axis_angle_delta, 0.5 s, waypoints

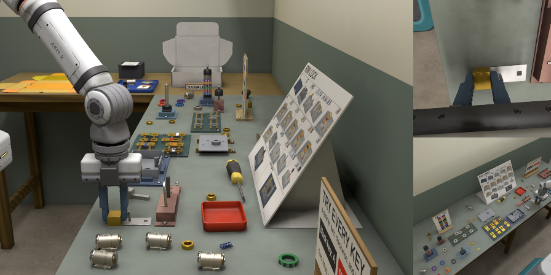R 558 -290 20, 0 0 -100, 100 3 0, 26. Base. Camera 746 -1185 452, -1 96 -29, 100 1 0

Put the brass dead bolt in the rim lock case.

position: -0.8 3.5 5.5; rotation: 0.00 0.00 -1.00 18.0; gripper: 0.0
